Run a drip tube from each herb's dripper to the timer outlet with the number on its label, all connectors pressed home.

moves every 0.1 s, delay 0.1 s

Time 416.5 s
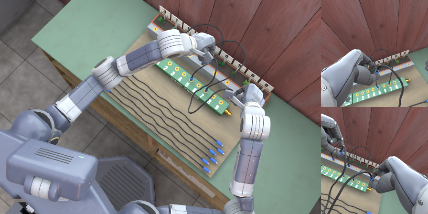C574 R568754338468591526563500578002t515535624i516558626m506545563r490543556l478542551e564754240 L549753368531592476442499419000t515464624i516442626m507455563r490457556l478458551e460760357

R506520525507500508500 L543511508494500490500t503482494
R506534519505500505500t502511497i501491497 L538521510496500492500
R503544513503501503500t502509497i501493497m500500499 L529532511497499494500
R501549507502501501500 L519540509499499496500
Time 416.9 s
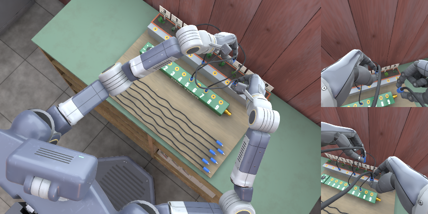C574 R571762350456583535563501578002t515535624i516558626m506545564r490543556l478542551e563762246 L569757370544584467442499419000t514464624i516442626m507455563r490457556l478458551e467757350

R499551502e493533492 L509548505500499498500
R498553499t501508498i501492498e492530491 L502553502t503484494i503515494
R498553499m500500501e491529493 L498554501t502490497i502510497m500500499
R498552500t501507498i501491498e489528495 L497553500t502491497i501508497
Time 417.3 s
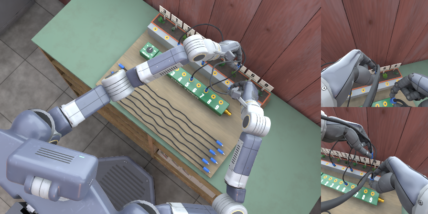C574 R571785352455581537563500577001t516535624i516559626m506545563r490543556l478542551e560777242 L576777373547582466442499418000t515464625i516442626m507455563r490457556l478458551e466768348

R498548500e489525497 L498550500i501509497m499500500
R499542499 L498544500t501491497m500500501r500501501
R499534499 L498535500
R499525499 L498525500
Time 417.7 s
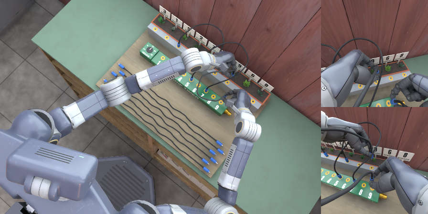C574 R571807352455581537563500578002t515535624i516558626m506545564r490543556l478542551e555789240 L576799373547582466442499418001t515464624i516441626m506455563r490457556l478458551e463780347

R498515499 L498515499
R498508500 L498509499
R499503500
hold
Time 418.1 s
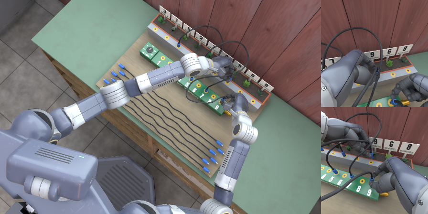C574 R571815352455581537563500577002t515535624i516558626m506545564r490543556l478542551e553793240 L576808373547582466442500418001t514464624i516441626m507455563r490458557l478459551e462783345

L498499499
hold
hold
hold
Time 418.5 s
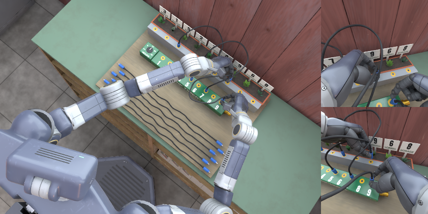C574 R571816352455581537563500577002t515535624i516558626m506545564r490543556l478542551e553793240 L576808373547582467442500418001t514464624i516441626m507455563r490458557l478459551e462784345

R498498500 L497499500
R497498500
L497499500
hold
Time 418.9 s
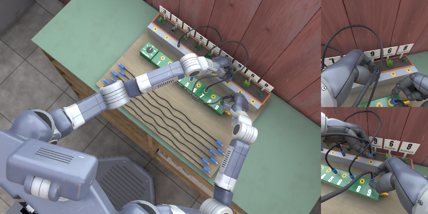C574 R571815352455581537563500577002t515535624i516558626m506545564r490543556l478542551e553793240 L576808373547582466443500418001t514464624i516441626m507455563r490458557l478459551e462784345

hold
hold
hold
hold
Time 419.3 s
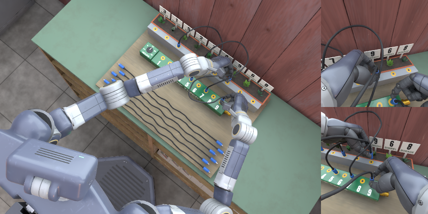C574 R571815352455582537563500577002t515535624i516558626m506545564r490543556l478542551e553793240 L575808373547582466443500418001t514464624i516441626m507455563r490458557l478459551e462784345

R499500500
R499503500498500499500 L498502499500500501500
R498506501496500497500 L497505498501500503500
R498506501 L497506498e502497501
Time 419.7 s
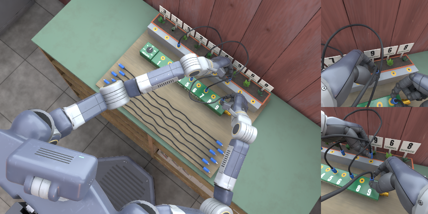C574 R571817352456583535563501577002t515535624i516558626m506545564r490543556l478542551e553793240 L575809373546582467442499418001t514464624i516441626m507455563r490458557l478459551e462784345

R498506500499500499500 L498506499e500498502
R499505500 L498505500
R499504500 L498504500
R498503499 L498503500
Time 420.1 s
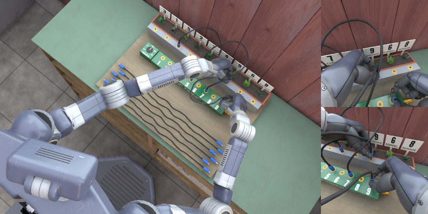C574 R571820352457584533563501577002t515535624i516558626m506545564r490543556l478542551e553793241 L575811373545583467442499418001t515464624i516441626m507455563r490458557l478459551e462784346

R499504499 L498504500
Rt501509497 L498504500t501489497i502511496
Rt501511496i502490496 Lt501487496i502513495r499499499
Rt501513496i502488495m500500499 Lt501486495i502515495
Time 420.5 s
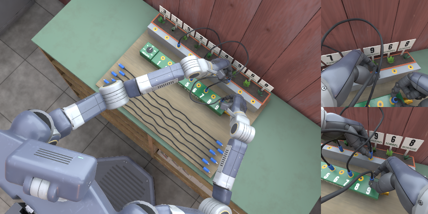C574 R571820352457584534563501577001t516535624i516558626m506545564r490543556l478542551e552793241 L575812373545583467442499418001t515464624i516442626m507455563r490458557l478459551e462784346

Rt501514496i502486495 Lt501484495i502516495m500500499
Rt501516495i502485494 Lt502482494i503517494
Ri503484494 Lt501482494i503519493
Rt501517494i503483494
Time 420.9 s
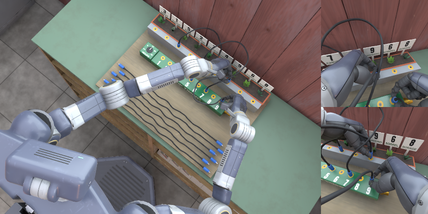C574 R571820352457584534563501577001t516536624i516558625m506545563r490543556l478542551e552793241 L575812373545583467442499418000t515464624i517442626m507455563r490457556l478459551e462784346

hold
hold
R498502500t502525489i504475488 L498505499t503473488i505526487m500500501
R498504500t502528487i505472486 L498507500t503470487i506529486
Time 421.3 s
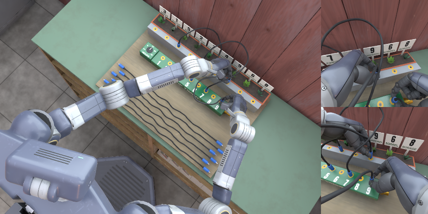C574 R571820352457584534563501577001t516536624i516558626m507545563r490543556l478542551e552793241 L575812373545583467442499418000t515464624i516442626m507455562r490457556l478459551e462784346

R499505500i505471486 L498509500t503470486i506529485
R499506500 L497510500
R499508500 L497512500m500500499
R499509501e501499501 L498514501
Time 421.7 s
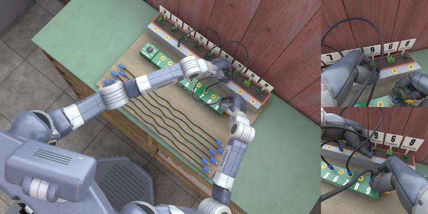C574 R571821352458584534563501577000t516537624i516558626m507545563r490543556l478542551e552794241 L575813373546583467442500418000t515463624i516442626m507455563r490457556l478459551e461784346

R499509501 L498514500
hold
R498506500 L498510499
R498503500 L499507499
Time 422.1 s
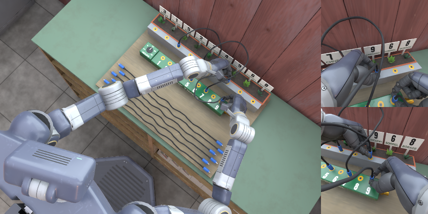C574 R571821352458584534563500577000t517538623i516558626m507545563r490543556l478542551e552793241 L575813373546582467442500418000t516463624i516442626m507455562r490457556l478459551e461784345

R498501500 L499504499
R497500500 L499502498
R497499500i506470485
L498502498
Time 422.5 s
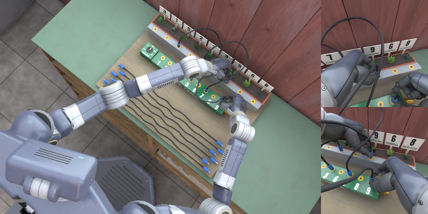C574 R571821352457584534563501577000t516537623i516558626m507545563r490543556l478542551e553793240 L575813373545583467443499418000t516463624i516442626m507455562r490457556l478459551e462784346

hold
Rt501518493i504477490r500501499 L498502499
Rt500511497i503485495 L498499500500500500500
Ri502484494
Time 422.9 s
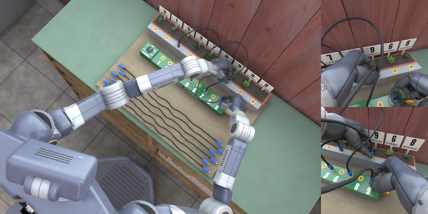C574 R571821352457584533563501577000t516537623i517558626m507545563r490543556l478542551e553793240 L575813373545583467442499418000t515463624i516442626m507455562r490457556l478459551e462784346

R499500500
Ri502486495
hold
Rt501508498i501492498 Lt501483494i503517493
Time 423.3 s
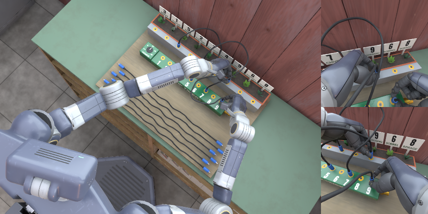C574 R571821352457584533563501577001t515535624i517557626m507545563r490543556l478542551e553793240 L575813373545583467442499418000t515463624i516442626m507455562r490457556l478459551e462784346

Rt500501500i499499500 Lt500498500i500502500
Rt500499500i499501500 Lt500501500i500499500
Rt499497500i499502500 Lt500502500i500498500
Ri499503499 Lt500503499i500497499
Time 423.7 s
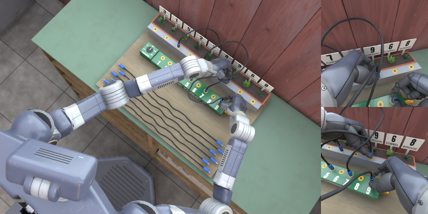C574 R571821352457584533563501577003t515533625i516559626m507545563r490543556l478542551e553793240 L575812373545583467442499418002t515465625i516440626m507455562r490457556l478459551e462784346

hold
Rt500499500
hold
R498495499502500498500 L498496498502500499500i500501500m500500502r500501502l500501501
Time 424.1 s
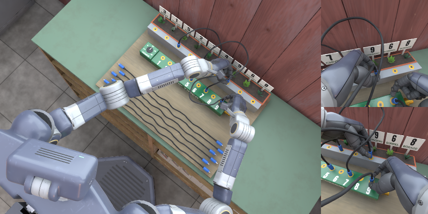C574 R571821352457584533563502577007t514531625i515561625m507545563r490543556l478542551e553793240 L575813373545583467442499418006t515467624i516438625m507455562r490457556l478459551e461784346

R496487499506500495500 L498490497506500496500m500503504r500502503l500501503
R495485498507500494500 L498488497507500495500m500501507r501503505
R496491499 L498492498504500497500t500500501m500500505r500501506l501501506
R497498500501500499500t501501500m500499503r500498502l500499502 L498498499m499498505r500500504
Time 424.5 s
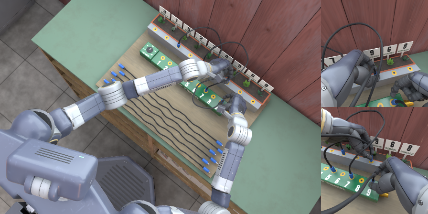C574 R570817351463584539563492577007t514531625i515561625m507545563r490543556l478542551e552795237 L575809372549583473443508419005t515467624i516438625m507457567r490459560l478460554e460787346

Rm500500504r500499504l500499503 Lm499500505r500500504
R499500500m500499508r500498507l501497504 Lm499500505l500500502
Rl501499505 Lr500500502
Rm500501504r500500504
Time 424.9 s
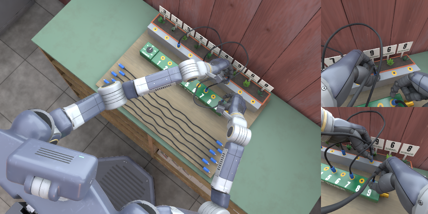C574 R570817352463584540563491577006t515532625i515562625m507544569r490541561l478539555e551795237 L575810372549583474443508419005t515467625i516439625m506457573r490460565l478460559e459787346

Rm500500502r500500502l500500503 Lr500500501
Rm500499503r500500502 Ll501501501
Rm500499503l500500502
hold
Rr500499501
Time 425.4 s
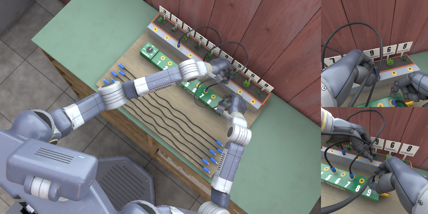C574 R570817352463584540563491577006t515532625i515562625m507543573r490541565l478539559e551795237 L575809372549583474442508419005t515467625i516439625m506456574r490460566l479461560e459787346

hold
Rr500499501
hold
hold
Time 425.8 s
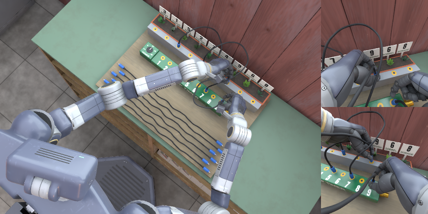C574 R570817352463584540563491577006t515532625i515562625m507543574r490540566l478539559e551795237 L575809372549583474442508419005t515467625i516439625m506456574r490460566l479461560e459787346

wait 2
R499499498 L497499502
R500499497t500505500i501496500 L496499503t500495500i500503500
Rt500506500i501495500 L497499502t500494500i500504500
R499499499t500506500i501495500 Lt500494499i500504500
